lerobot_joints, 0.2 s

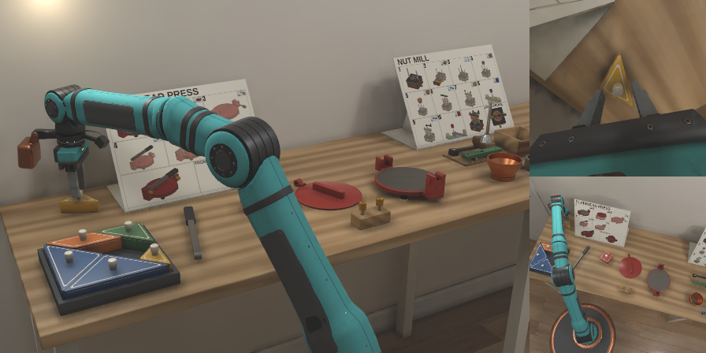R joints -70 28 66 0 86 -37, 352 821 922, 0 0 -100, -95 -30 0, 46. Base. Camera -957 -107 1593, 88 29 -39, 30 -95 -2
{"j1.pos": -70.5, "j2.pos": 27.8, "j3.pos": 66.3, "j4.pos": 0.0, "j5.pos": 85.7, "j6.pos": -36.8, "grip.pos": 42, "forward.pos": 0.0, "left.pos": 0.0, "turn_left.pos": 0.0}

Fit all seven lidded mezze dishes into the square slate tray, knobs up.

{"j1.pos": -70.5, "j2.pos": 27.7, "j3.pos": 67.8, "j4.pos": 0.0, "j5.pos": 84.3, "j6.pos": -36.9, "grip.pos": 42, "forward.pos": 0.0, "left.pos": -0.1, "turn_left.pos": 0.0}
